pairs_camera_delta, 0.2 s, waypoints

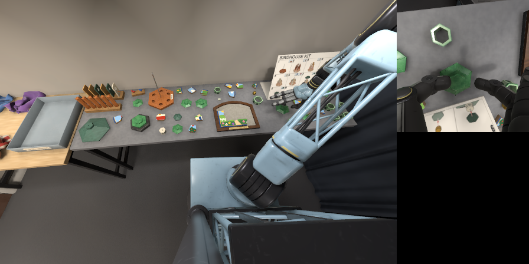R 614 -178 908, -20 49 85, -97 -20 -12, 43, tips 0 -34 158, 30 122 160, 0 32 160, -30 125 157. Base. Head -2 63. Camera 802, 0 -45 -89

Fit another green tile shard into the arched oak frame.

position x=+67 y=-19 z=+15 rotation rx=+1.3 ry=+0.9 rz=+0.7 grip=+1 thumb thumb_x=+0 thumb_y=+0 thumb_z=+0 index index_x=+0 index_y=+4 index_z=-4 middle middle_x=+0 middle_y=-1 middle_z=+0 ring ring_x=+0 ring_y=+0 ring_z=+0 | base forward=+0 left=+0 turn_left=+0.0 | head pan=+0.1 tilt=+0.0
